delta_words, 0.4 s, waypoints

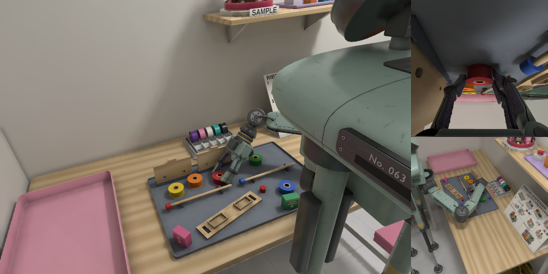R 15 637 796, -59 71 -39, 55 0 -83, 54. Base. Camera 668, -4 51 86, 100 7 0

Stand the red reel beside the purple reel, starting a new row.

R left 10 up 98 away 19 tipaway 5 cw 1 tipright 7 close 11 B500500500
